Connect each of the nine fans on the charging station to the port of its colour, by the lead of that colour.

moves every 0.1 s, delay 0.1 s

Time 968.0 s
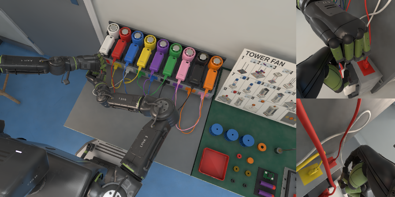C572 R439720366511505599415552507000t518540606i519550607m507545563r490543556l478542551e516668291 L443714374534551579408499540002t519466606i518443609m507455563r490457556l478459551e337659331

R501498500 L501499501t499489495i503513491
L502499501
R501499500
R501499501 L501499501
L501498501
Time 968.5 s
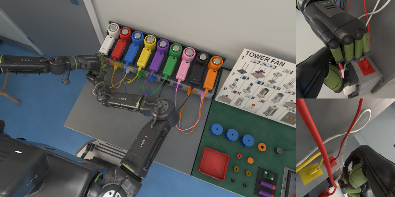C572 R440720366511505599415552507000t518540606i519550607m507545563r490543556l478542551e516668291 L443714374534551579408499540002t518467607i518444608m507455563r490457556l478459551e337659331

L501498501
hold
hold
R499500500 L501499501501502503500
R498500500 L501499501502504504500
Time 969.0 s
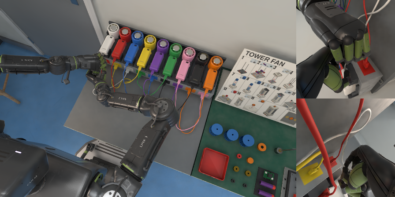C572 R439720367511505599415552507000t518540606i519550607m507545563r490543556l478542551e516668292 L443714374534551579409497541003t518467607i519444608m507455563r490457556l478459551e337657331

R499499499 L501498501500505498500
R500498499 L500498501498505493500
R499498500 L500499501500504499500
R498499500 L501499501502503506500
L502498501500501501500
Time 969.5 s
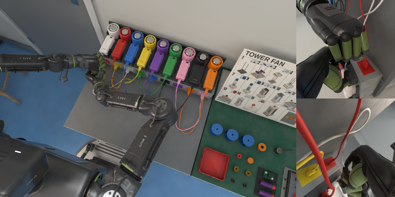C572 R438720367511505599415552507000t518540606i519550607m507545563r490543556l478542551e515668292 L442714375540551576412497548003t518467608i519444608m507455563r490457556l478459551e337655331

R503499499 L502498501498500494500
R501499499 L501499501500500498500
R499499500 L501498501502500505500
L503498500502499504500t500487493i502511494
R503499499 L503498500500498499500
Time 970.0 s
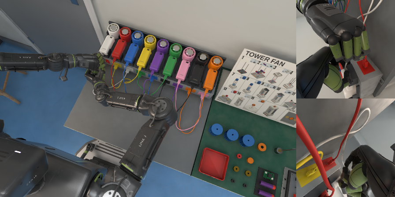C572 R438720367511505599415552507000t518540606i519550607m507545563r490543556l478542551e515668292 L443714375539551576412497547003t518467608i519444608m507455563r490457556l478459551e337655331

hold
hold
hold
hold
hold
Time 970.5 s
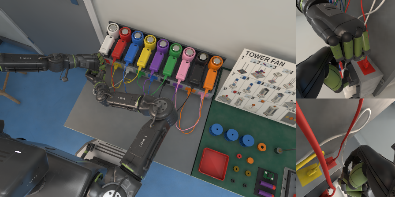C572 R439720367511505599415552507000t518540606i519550607m507545563r490543556l478542551e515668292 L443714375540551576411499547002t517467607i522444608m507455563r490457556l478459551e337657331

hold
hold
Lt501490494i499509494
R501499500 Lt500496498i499504498
Lt500501500i500499500
R501499500 Lt500504500i501498500
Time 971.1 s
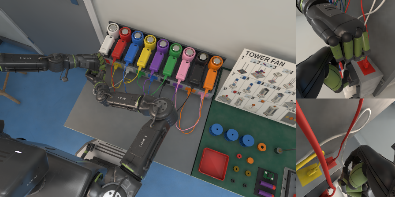C572 R439720367511505599415552507000t518540606i519550607m507545563r490543556l478542551e515668292 L443714375540551576412499547002t517466607i521444608m507455563r490457556l478459551e337657331

Lt500506501i501495500
L500499500t500506501i499492500m500501505r500500503l501502502
L499499499497497500500t500503500i498494500m500502507r500502506l501502505
L499498498493495501500t500498499m500502507r500501504l501502505
L500498497492495501500i498500500m500500506r500502505
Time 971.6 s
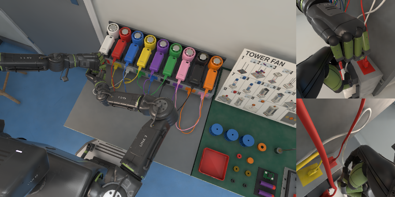C572 R439720367511505599415552507000t518540606i519550607m507545563r490543556l478542551e515668292 L442714375537554576410500544012t517473607i520436608m507457568r490458560l479461554e338655331

L500498498494495501500l500500502
L500499498496497501500m500499503r500502503l500500502
Lr500500502
Li499500500r500500502l500500502
hold
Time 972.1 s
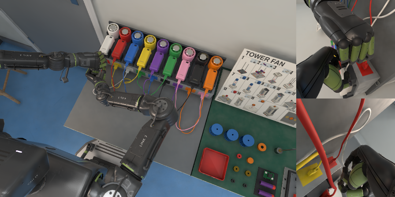C572 R439720367511505599415552507000t518540606i519550607m507545563r490543556l478542551e515668292 L442714375532560573408503539009t517470607i518436608m507456574r490460565l479461558e339651332

hold
R502498499
Re500498500
R503498499
R503499499
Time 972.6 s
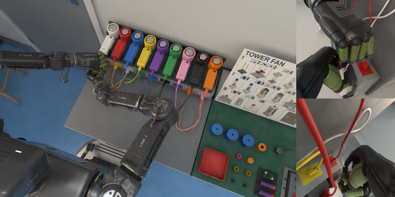C572 R439719367511505599415552507000t518540606i519550607m507545563r490543556l478542551e515667292 L442714375533560573408503539009t517470606i518436608m507456574r490460566l478461559e339651332

R504499499
R504499499
R503498499
hold
R501498499
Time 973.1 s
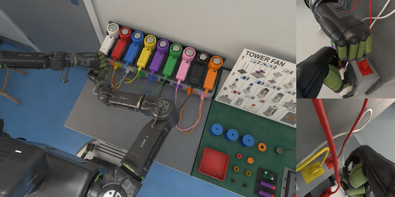C572 R441719367511505599415552507000t518540606i519550607m507545563r490543556l478542551e516667291 L442714375532560573408503539009t517470606i518436608m507456574r490460566l478461559e339651332

hold
R501499499
hold
hold
R500498498
R499498498500501501500
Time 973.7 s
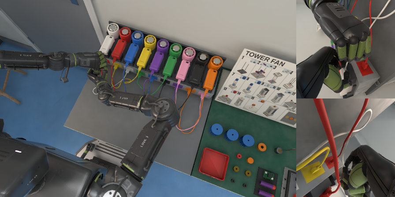C572 R441719367511505599415552507000t518540606i519550607m507545563r490543556l478542551e517667291 L442714375532560573408503539009t517470606i518436608m507456574r490460566l478461559e339651332

R499497498500502501500
R498497497500502500500
R498496496501503500500
R498496496501503500500
R498496497500503500500
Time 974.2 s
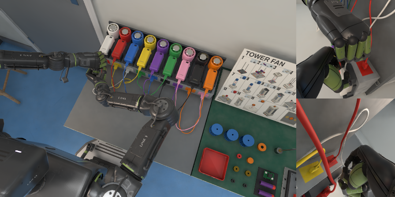C572 R440718366516505599415551511000t518540606i519550607m507545563r490543556l478542551e515667292 L442714375532560573408503539009t517470606i518436608m507456574r490460566l478461559e339651332

R498496497500503500500
R498497497500502500500
hold
R500498498500501500500
hold
